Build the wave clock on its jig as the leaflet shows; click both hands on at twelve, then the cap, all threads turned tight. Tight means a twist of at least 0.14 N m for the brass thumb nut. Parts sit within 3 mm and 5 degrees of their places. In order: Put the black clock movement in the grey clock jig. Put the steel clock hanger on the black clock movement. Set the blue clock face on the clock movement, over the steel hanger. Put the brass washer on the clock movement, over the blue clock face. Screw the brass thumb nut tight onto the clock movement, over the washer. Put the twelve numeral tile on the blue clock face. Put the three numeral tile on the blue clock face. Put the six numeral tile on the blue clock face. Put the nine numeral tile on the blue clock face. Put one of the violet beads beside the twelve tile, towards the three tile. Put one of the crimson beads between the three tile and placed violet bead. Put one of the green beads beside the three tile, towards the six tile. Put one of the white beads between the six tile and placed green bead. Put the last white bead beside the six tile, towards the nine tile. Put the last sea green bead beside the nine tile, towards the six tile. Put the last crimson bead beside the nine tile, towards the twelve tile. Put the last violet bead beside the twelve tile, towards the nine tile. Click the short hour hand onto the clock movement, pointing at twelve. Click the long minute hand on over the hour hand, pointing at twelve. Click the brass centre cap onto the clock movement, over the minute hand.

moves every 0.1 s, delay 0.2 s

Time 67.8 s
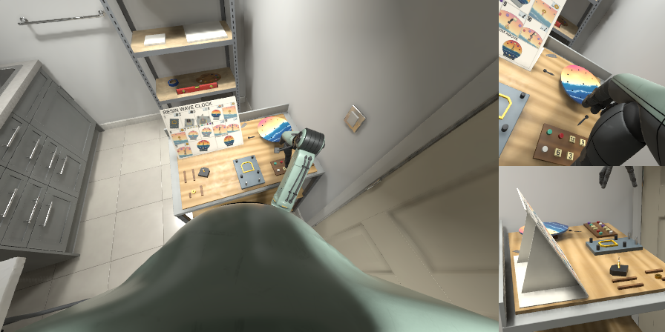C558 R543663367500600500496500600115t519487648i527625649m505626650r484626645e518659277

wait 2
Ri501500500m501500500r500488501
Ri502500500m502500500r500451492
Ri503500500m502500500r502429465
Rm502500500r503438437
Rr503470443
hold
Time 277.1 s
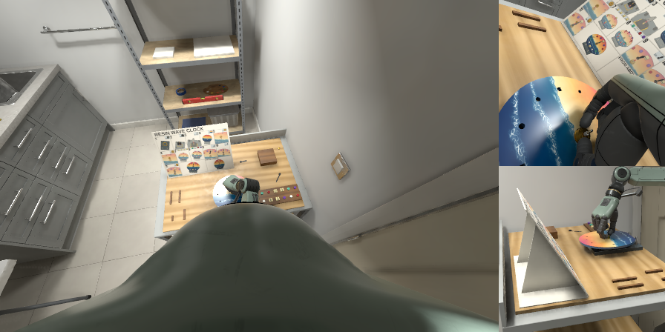C558 R477730346500600500433500574005t516538628i525572631m508553576r487551568e500666241

R505501501500526500500
R506501502500524500500
R507501501501523500500t503517492
R508501500501524500500
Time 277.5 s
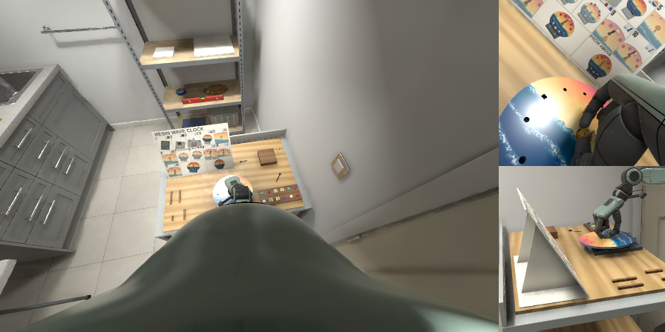C558 R477730346500600500468500595005t520538628i525571631m508554576r486552568e502666234

R508502500500524500500
R508503500499524500500
R509503499499525500500
R509503498500522499500
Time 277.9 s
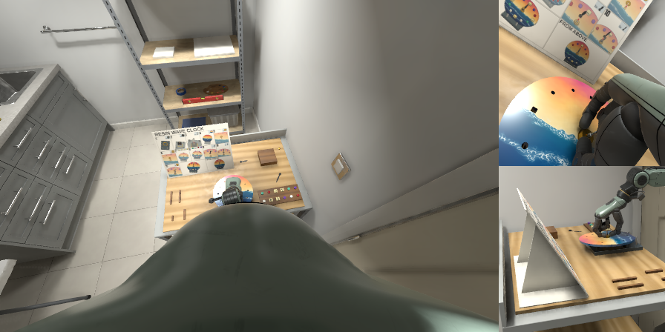C558 R476729346500600501501499600004t516539628i525570630m508554576r486552568e504666233

R509503498500513499500
hold
hold
R506504498
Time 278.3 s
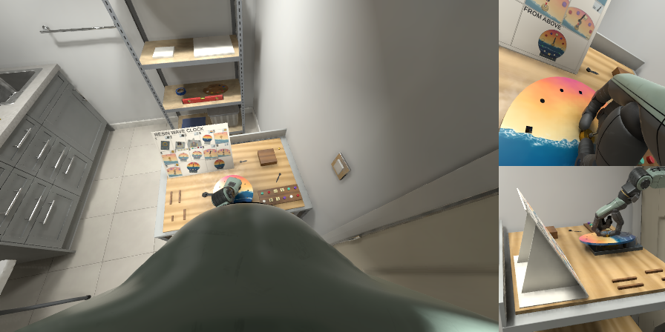C558 R477729346501600501529499596003t514539628i526568629m508554576r486552568e504666235

R503505498
R501505499
R499504499
Rt507518491i502490496
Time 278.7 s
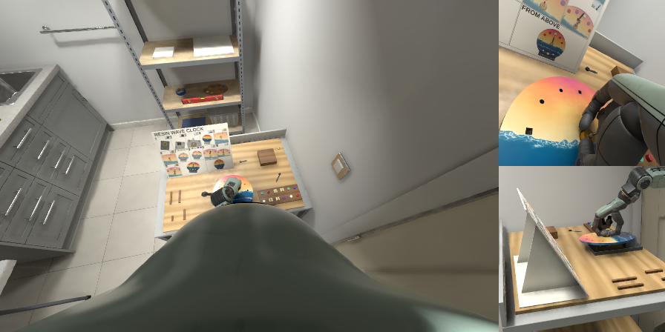C558 R476729346501600501530499595003t514539628i526568629m508554576r486552568e504666236

R501501501500500501500t505517493i501493499
hold
Rt504518492i501491497
R502501501t505519490i502490495
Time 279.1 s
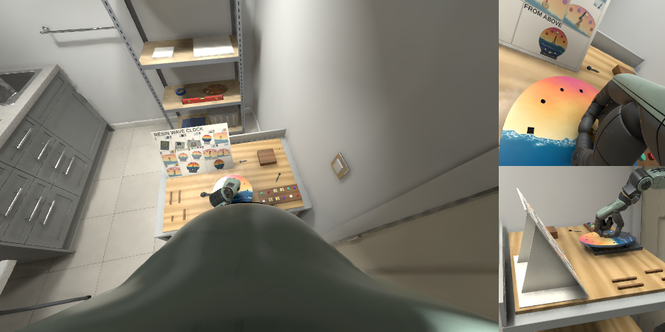C558 R475730346500600500530500595000t520543627i526559625m508554576r486552568e504666237

R501500501t504517491i501492496m500500501
R500498503t503507496i500502499m500499505r501498504
R499494503t502496499i498514503m500498509r500499507
R499488503t501490501i497518503m500499508r501497510
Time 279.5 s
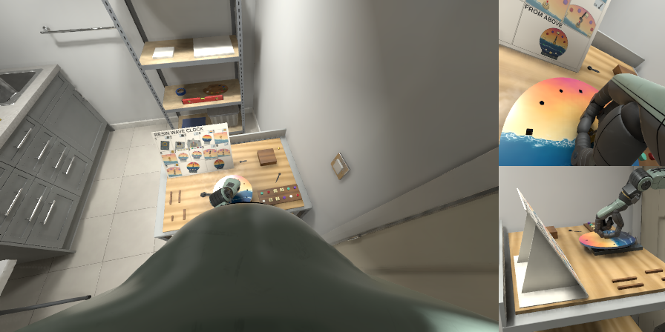C558 R474730346500600500530500595000t521544629i527558627m508554576r486552568e503666237

R500484501i497516504m499500507r500498508
R502483499t500493501m499500506r500499505
R502486499
Rr500500501
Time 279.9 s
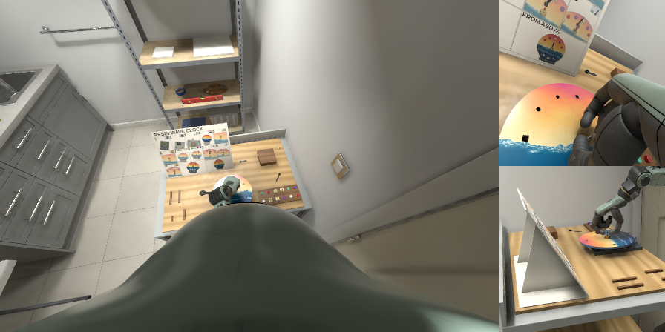C558 R474725346500600500530500595007t522537629i524575630m508553585r487549577e503666237

R500499500
hold
hold
R513500501500497500500
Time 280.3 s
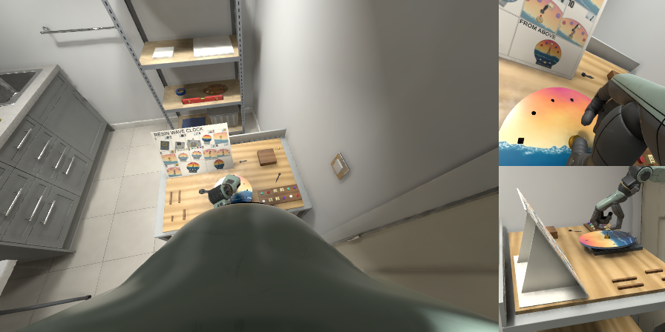C558 R474722346500600500530500595011t522535629i524578631m507552589r486548580e503666236

R527500502500494500500
R536499503500493500500
R541499503500492500500
R543500503500491500500
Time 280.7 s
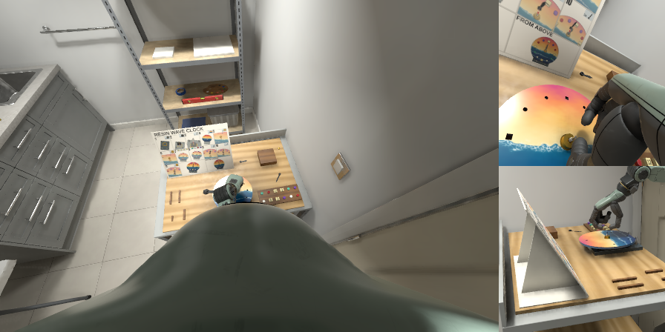C558 R480722347500600500526500597011t522535629i524578631m507552589r486548580e503666234

R542500503500491499500
R542500503500491499500
R543500504501491499500
R544500504501491499500
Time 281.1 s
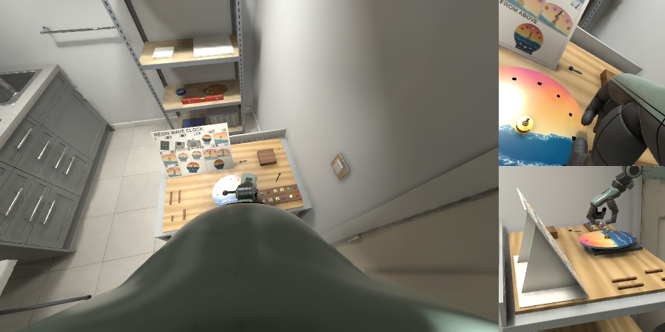C558 R499721348500600499513501599011t522535629i524578631m507552589r486548580e500666232

R546500504500491499500
R548500504499490499500
R549502504499490499500
R549505504500490499500
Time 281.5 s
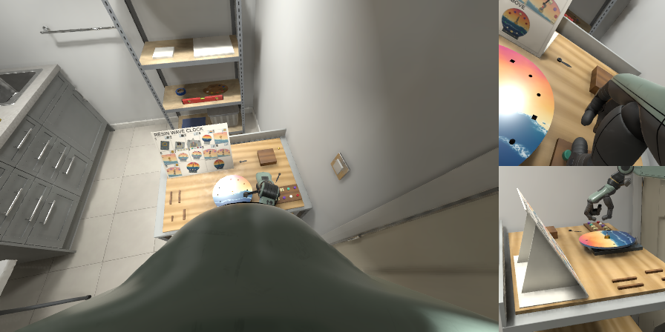C558 R519721350499600500498500600011t522535629i524578631m507552589r486548580e498666237

R537512503500492499500
R520521501500495499500
R507519500
R501509500
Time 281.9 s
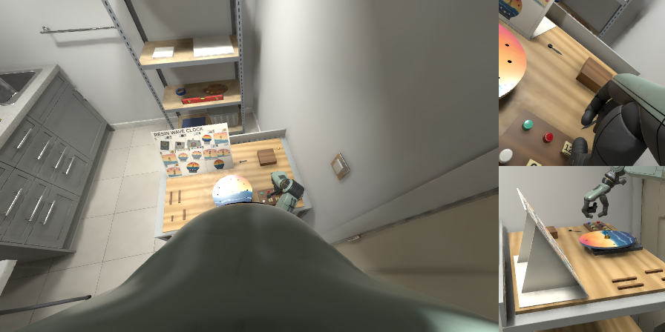C558 R538724351500600500484500599011t522535629i524578631m507552589r486548580e503666249

hold
hold
R500501500
R500509500499502500500
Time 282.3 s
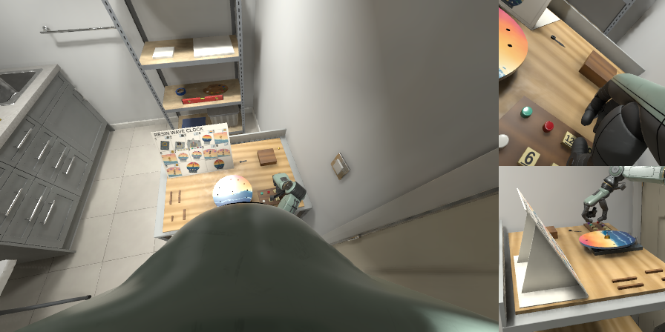C558 R541729351500600500482500598011t522535629i524578631m507552589r486548580e505666250

R499518499499504500500
R499518500500503500500
R499514500
R500507500
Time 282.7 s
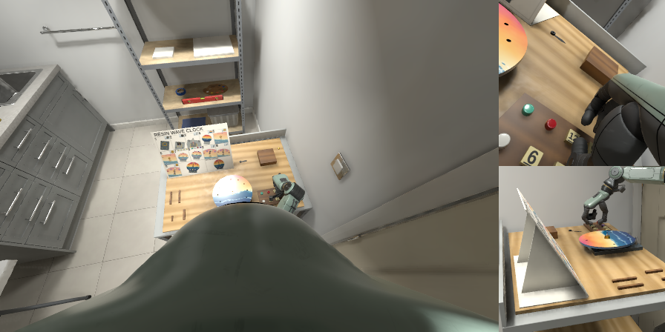C558 R540733351500600499485501599011t522535629i524578631m507552589r486548580e504666250

hold
R500500500
R499500500500501500500
hold
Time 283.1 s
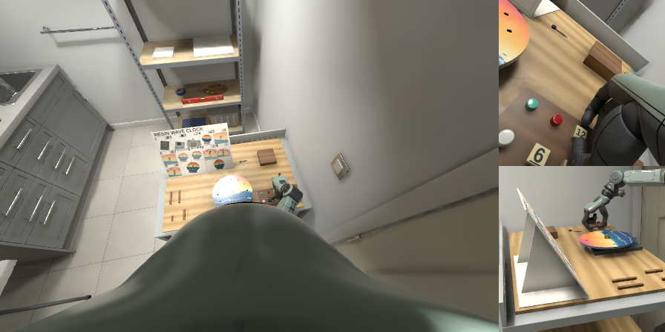C558 R540737351500600500486500599011t522535629i524578631m507552589r486548580e504666250

R500500500
Rt500502500i500498500
Rt500505500i500495500
Ri500495500
Ri501495500
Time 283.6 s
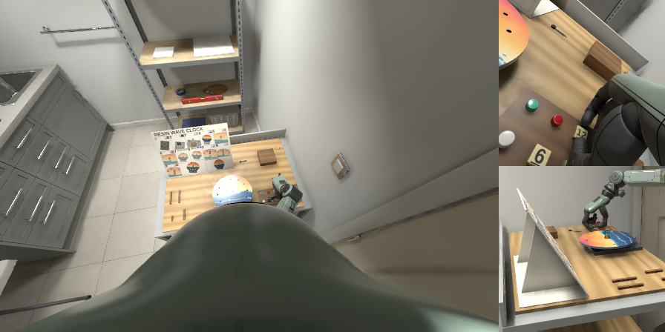C558 R540737351500600500487500599010t522535629i524578631m507552589r486548580e504666250

Ri501494500
Rt500497499i500499499
Rt500500498i500497497m500500499r500500499
Rt501505497i501495496m501500496r500500496
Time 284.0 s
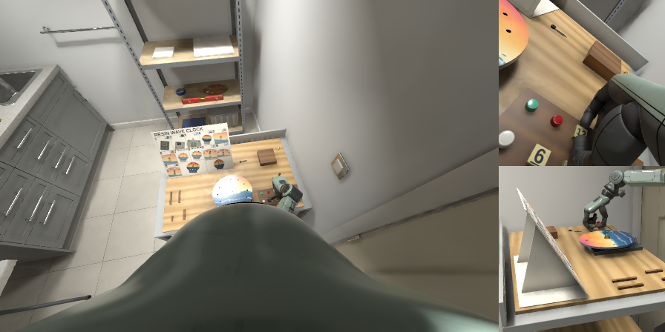C558 R540737351500600500487500599004t522539629i524573632m507552589r486548580e504666250

Rt501508497i502492497
Ri501492497m500500496r500500496
Rm500500496r500500497
Rt501509497i501492496m500500496r500500497
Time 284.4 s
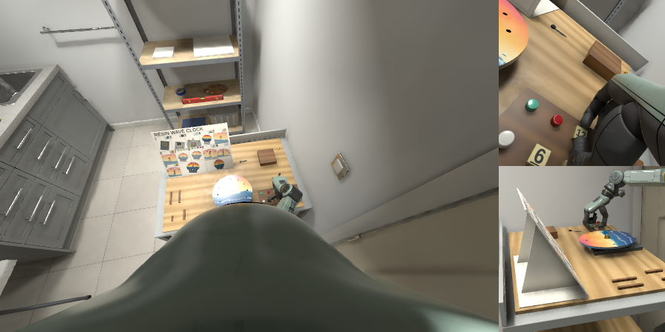C558 R540737351500600500487500599005t522537628i525571630m508552586r486548576e504666250

Rm500500496r500501497
Rm500500496r500501497
hold
R500498500m500500497r500501497
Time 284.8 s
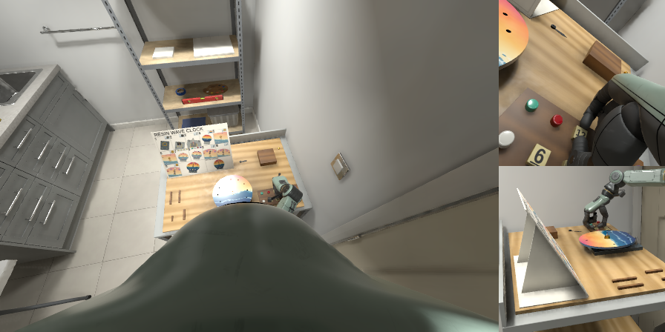C558 R540737351500600500487500599005t523538629i524571631m508552582r486549573e504666250

R500494500
R500490500m500501497r500501497
R500488500
R498481500
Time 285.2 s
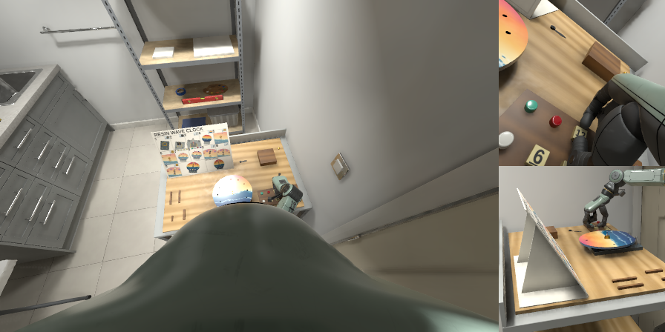C558 R540736351500600500487500599005t523538629i524571631m508553578r486550569e504666250

R494472501
R481473505
R463487509
R451497512
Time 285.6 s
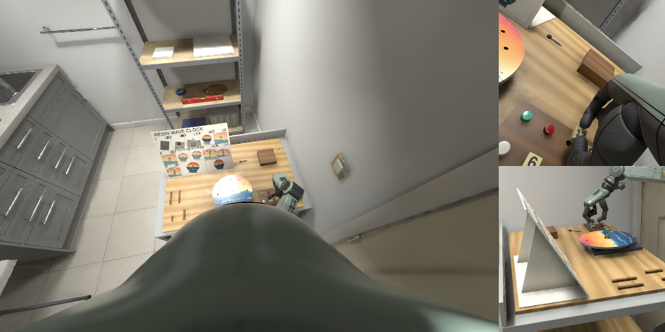C558 R540729351500600500487500599005t523538629i524571631m508553576r486551568e503666249

R448500512
R448501512
R448500512
R449499512501501501500
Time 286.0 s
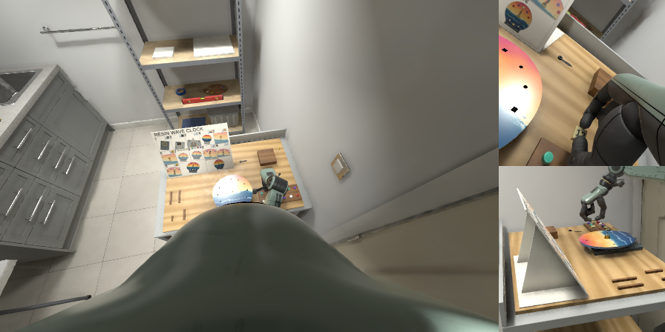C558 R520724356501600499487501599005t523538629i524571631m508553576r486551568e501666246

R449500513
R448500513
R448500512
R453501511
